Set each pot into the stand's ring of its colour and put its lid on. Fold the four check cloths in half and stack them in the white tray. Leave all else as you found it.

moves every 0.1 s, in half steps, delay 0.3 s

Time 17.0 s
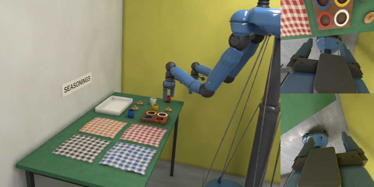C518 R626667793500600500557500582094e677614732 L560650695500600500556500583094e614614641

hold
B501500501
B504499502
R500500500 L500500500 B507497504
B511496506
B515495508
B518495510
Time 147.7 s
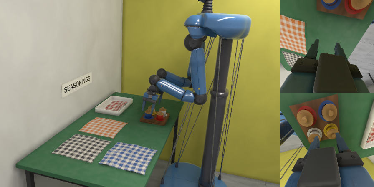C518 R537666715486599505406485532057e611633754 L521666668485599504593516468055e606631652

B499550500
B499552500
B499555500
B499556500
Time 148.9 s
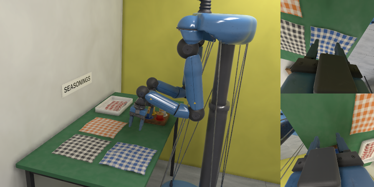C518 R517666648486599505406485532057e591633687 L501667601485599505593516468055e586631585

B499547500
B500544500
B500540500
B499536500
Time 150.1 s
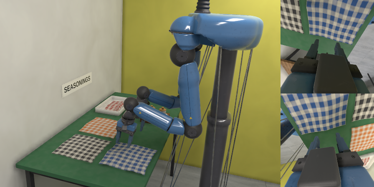C518 R502666599486599505406485532057e576633636 L486667552485599505593516468055e571631534

hold
hold
hold
hold
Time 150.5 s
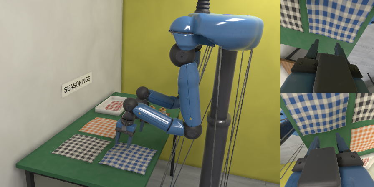C518 R502666598486599505406485532057e575632635 L486666551485599505593516468055e570631533

R500504498 L500504498
R500510500500500498497 L500510500500500498497
R502518502499500496500 L502518500499500496500
R502526502497500495500 L502526500497500495500
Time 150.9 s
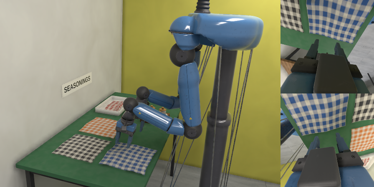C518 R502666598486599505406485532057e576633635 L486667551485599505593516468055e570631533

R502538500497500493496 L502536500497498493500
R502546498497498491492 L504544501497498491491
R500552498497498491500 L504552499498500490500
R502556500495500491497 L504556499498500490497
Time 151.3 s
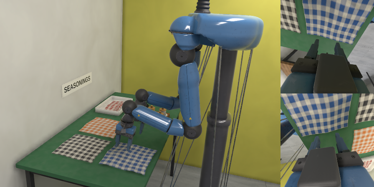C518 R503671599489599504406489532050e576633635 L487672551488599503594512468052e570631533

R502558500495500491500 L502556500498498490500
R502558502497500491500 L502556500497498491500
R502554500499500494500 L502554500499500494500
R502548500 L502548500
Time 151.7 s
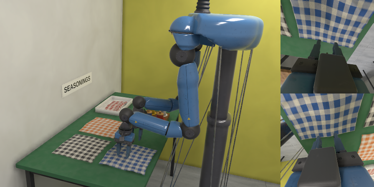C518 R503685598497600501405497531043e575632635 L488685551497600501595503469042e567632533

R500538500 L502538498
R500530500 L502530498
R500520498 L500520500
R500510500 L498512502
